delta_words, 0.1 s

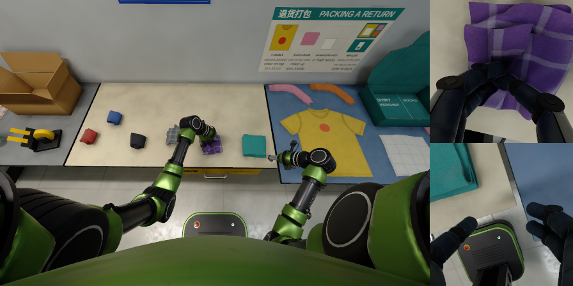R 310 774 305, 0 96 28, 96 7 -26, 55, tips 0 -36 145, 12 36 147, -12 36 147. L -37 844 436, 0 100 0, 97 0 25, 0, tips 0 4 147, 12 -6 147, -12 -6 147. Base. Head 0 62. Camera 1665, 0 88 47, 100 0 0

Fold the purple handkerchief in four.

R right 0 close 1t500500500i500500500m500500500 L up 2 tipright 1t500486493i500510496m500511496 B500500500 E501500
